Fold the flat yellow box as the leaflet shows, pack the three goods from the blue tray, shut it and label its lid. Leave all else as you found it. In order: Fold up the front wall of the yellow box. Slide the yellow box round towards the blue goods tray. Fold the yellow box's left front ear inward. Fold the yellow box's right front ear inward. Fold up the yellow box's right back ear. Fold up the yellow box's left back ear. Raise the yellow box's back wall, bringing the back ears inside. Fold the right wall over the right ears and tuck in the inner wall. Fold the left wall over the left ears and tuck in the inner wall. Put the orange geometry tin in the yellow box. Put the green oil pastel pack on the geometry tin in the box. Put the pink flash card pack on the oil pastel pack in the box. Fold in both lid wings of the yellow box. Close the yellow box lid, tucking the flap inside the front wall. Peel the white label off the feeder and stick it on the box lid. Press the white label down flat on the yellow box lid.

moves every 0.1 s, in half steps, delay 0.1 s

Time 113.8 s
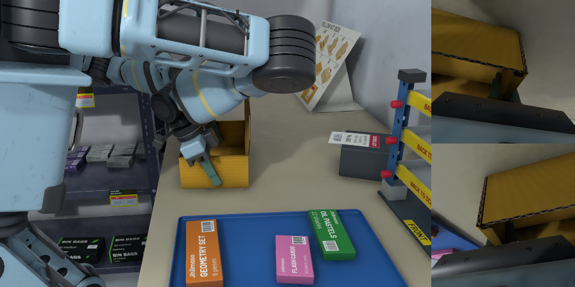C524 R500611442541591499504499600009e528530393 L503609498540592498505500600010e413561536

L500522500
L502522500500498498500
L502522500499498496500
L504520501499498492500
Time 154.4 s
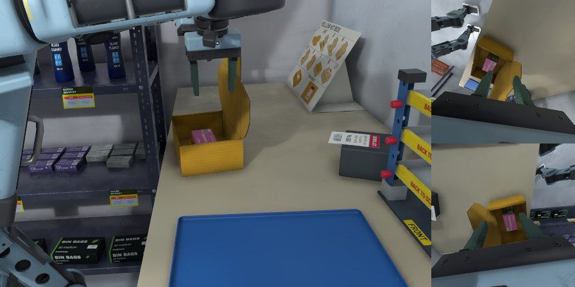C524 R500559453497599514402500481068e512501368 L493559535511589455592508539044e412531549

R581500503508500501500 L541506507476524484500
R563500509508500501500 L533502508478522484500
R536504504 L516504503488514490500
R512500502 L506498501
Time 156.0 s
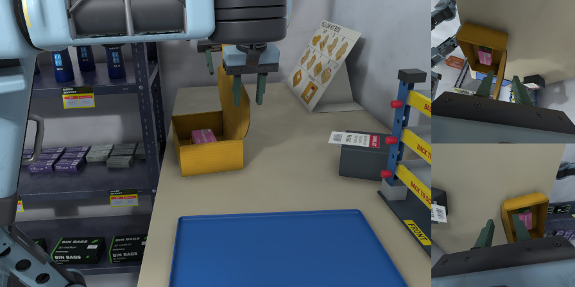C524 R518569456495598520402499481040e512509367 L505568530511577437598502519040e426532539

L500500500
R500500500500500500460 L502502500500500500460
hold
R500500500
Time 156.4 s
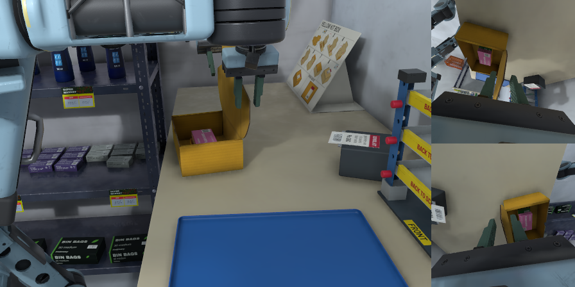C524 R518569456495598520402499481025e512509368 L505569530511577437598501519023e426532539

hold
hold
L500498500
R500500500500502500500 L500498500500498500500
R494500499500516500500e500490498 L494500499500484500500
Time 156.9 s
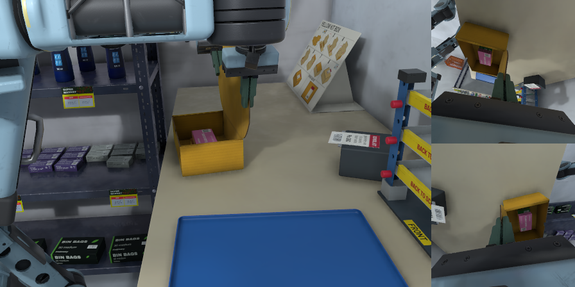C524 R518569456495598520402499481002e512509368 L505569530511577437598502519002e426532539

R488500500500530500500 L490500498500470498500
R484500499500536500500 L486500498500464498500
R484500501500538500500 L487500496502464500500
R486500502500538500500 L489500494502462500500e438520528
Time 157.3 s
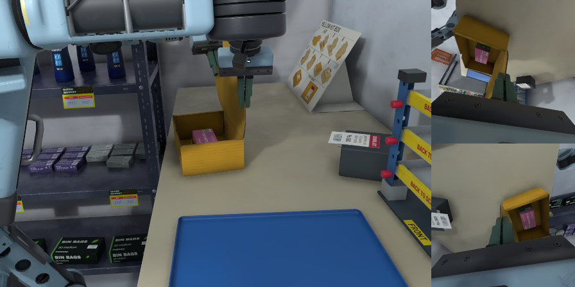C524 R515569456499598521400499499002e512508367 L503569529523577440593501536002e416538544

R486500502500536500500 L489500494502462500500
R483500503500536500500 L487500494502464500500
R483500505500538500500e500488514 L489500494502464500500
R485500506500538500500 L491500492502462502500
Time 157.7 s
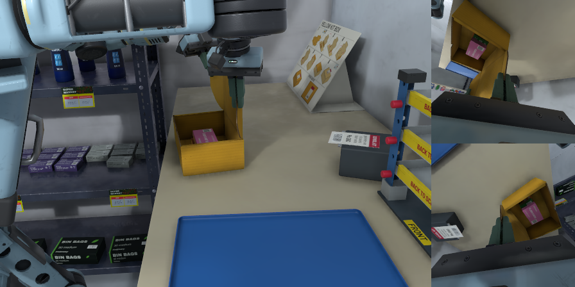C524 R512569456505598520404499526002e512507368 L500569528539577449580500560002e403542549

R487500506500538500500 L491500492502462502500
R487500508500538500500 L491500490502462500500
R487500508500538500500 L491500490502462500500
R484500510500536498500 L489500490500464498500
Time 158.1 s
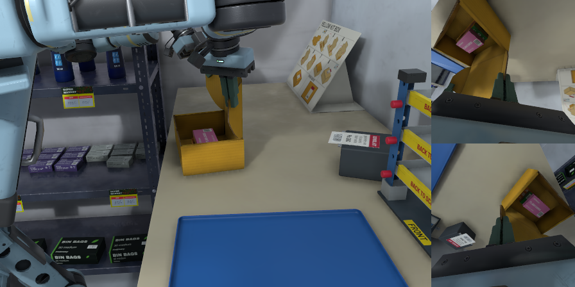C524 R509569457510598518415499552002e512505371 L498568526552577462559500580002e395544551

R484500510501536496500 L489502490501464496500
R484502510501538494500 L490502488501462496500
R484502510501538494500e495492528 L490502488501462496500
R486502512503538494500e495492530 L492502488501464494500
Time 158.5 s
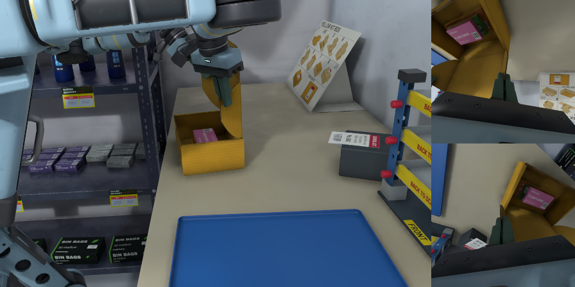C524 R505570460518597515432501574002e511505376 L496569523562575477535499594002e388546552

R488502512503538494500e493496531 L492502488501464494500
R488504512503538494500e493500531 L494504487499462496500
R488502512503538494500 L494502487499462494500
R490506511505538495500 L494506487499462494500
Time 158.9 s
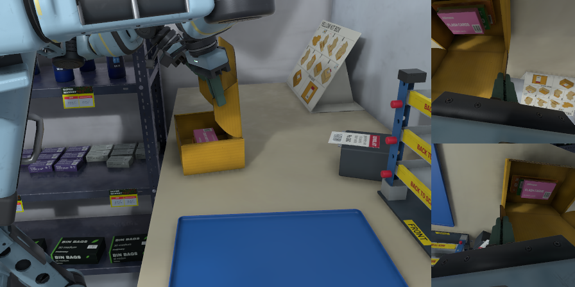C524 R502570462525596511455502589002e510504383 L495569520569572495508498600002e387550550

R492502513505538495500 L496502489499462494500
R494502513505538495500 L498502489499462496500
R492504511505536493500 L495504491499466492500
R485510506507522481500 L487512494501478482500
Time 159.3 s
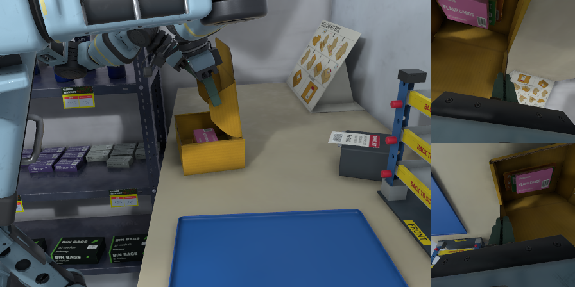C524 R500571465531595506481500598002e508505390 L494570517571569514481500598003e390557545

R478516498507508471500e489494531 L478518498505490470500
R473522493506502464500 L472522499508496465500
R473524493506502464500 L472524499510498465500
R477526494508500465500 L476526500510500465500
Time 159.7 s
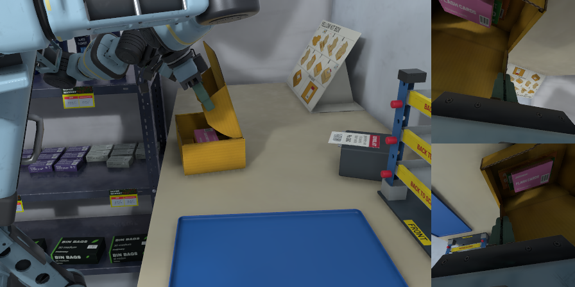C524 R496574466549587507490497599002e506505397 L490573515582553522472504596003e380563541

R479526492506498464500 L477526502512502465500e428518482
R482528489502492464500 L479526505514508468500e432512483
R484526489499488467500 L481526505515512472500e441512480
R491516492499492480500 L489516504511506486500
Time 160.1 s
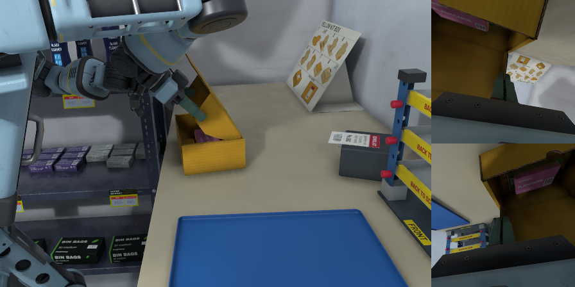C524 R492580464569571512486497599002e501509406 L485578515594528521477504597003e364567538

R497506495499498492500 L495508503505500497500
hold
hold
R500500498500500498520
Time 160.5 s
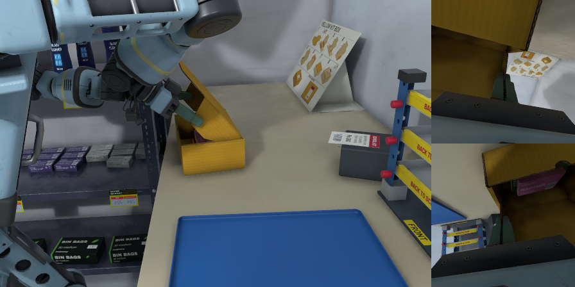C524 R490582463575565514482499598002e500510409 L483580515596520519481502598002e359568536

hold
L502500500
hold
R496498499
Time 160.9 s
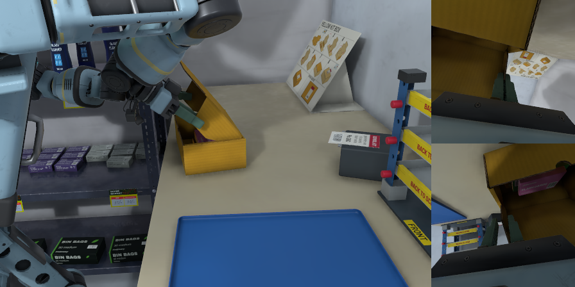C524 R491582463575565514482499598022e500510409 L483580515596521519480501598002e359568536

R480484497e492490511
R461468493e489484516
R455462492e489486516
R461464489e489484514
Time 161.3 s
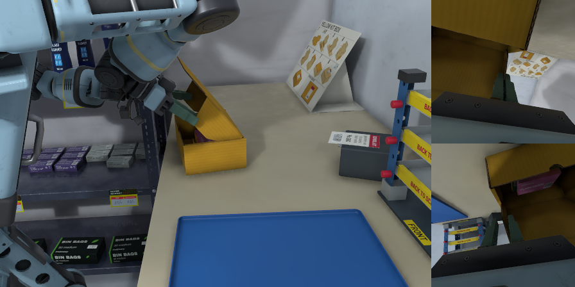C524 R486578462575564514482499598022e498508411 L483580515596521519480501598002e359568536

R476466476e493460507
R491468460e502450490
R501464456494488501500e513448470
R505460460487476504500
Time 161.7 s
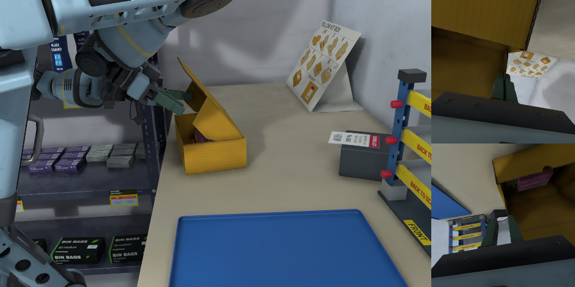C524 R480571457575564514482499598022e497501412 L483580515596521519480501598002e359568536

R505454470485470506500
R507446481485468506500
R510442491483468505500
R510442500483470503500e508438439
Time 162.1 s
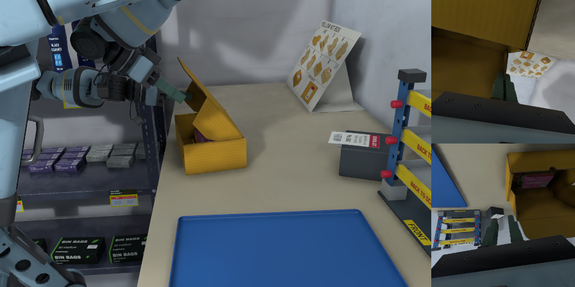C524 R481561450569569523461508592022e502489400 L483580515596521519480501598002e359568536

R512442502483468505500
R512442504483468505500e507466434
R512446510485468506500
R515450521485468506500
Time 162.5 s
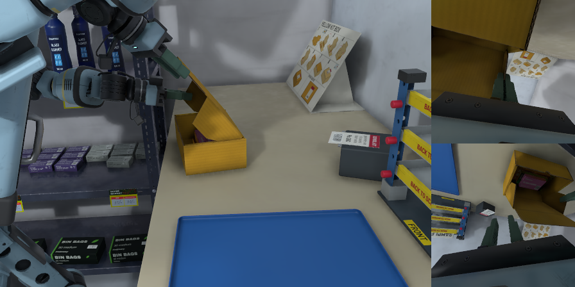C524 R484548450560574529440517578022e504478385 L483580515596521519480501598002e359568536

R516462535483468503500
R514478547483468503534
R515490555485468506500
R515496557485468506500
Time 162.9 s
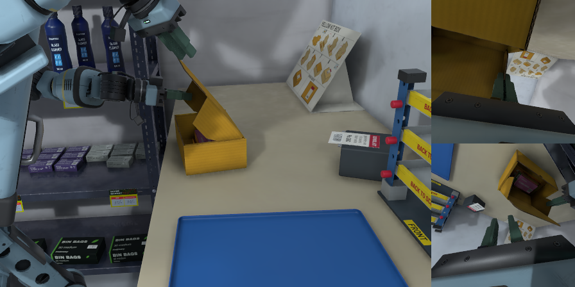C524 R487540457550580533423523559026e504475379 L483580515596521519480501598002e359568536

R513500555483468505500
R513500557483468503500
R513502557485468504500
R511506557485468506500
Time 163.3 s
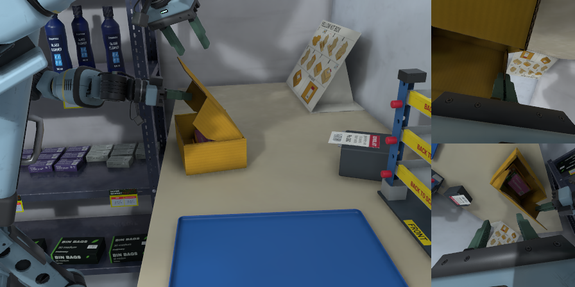C524 R490539470539586534410526536056e504477384 L483580515596521519480501598002e359568536

R509514554485468506500e493514539
R505522554483468505500
R500532549483468503500
R497538542485468504500
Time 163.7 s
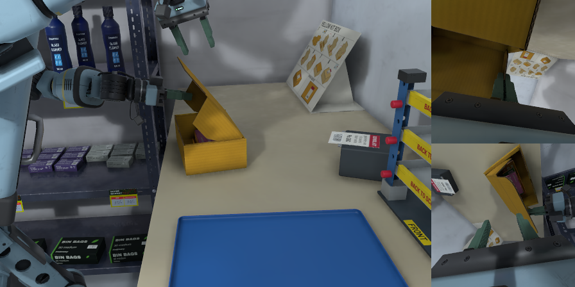C524 R491542482527591531404525511056e502481393 L483580515596521519480501598002e359568536

R497534532485468506500
R494528523485470504500
R478528509493480491500
R464528498502494478500
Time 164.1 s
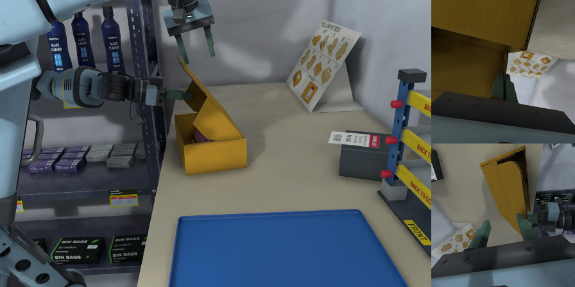C524 R490549489517595525404522485056e501487401 L483580515596521519480501598002e359568536

R464526494504500474500
R472528495504500478500e484488522
R480534497503500484500e487494520
R487534496502500488500
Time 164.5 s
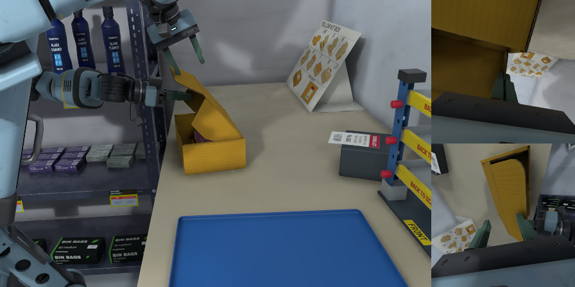C524 R484555489532591527409538482055e498485406 L483581515596520519480502598002e359568535

R492534497
R494532497
R496520497
hold
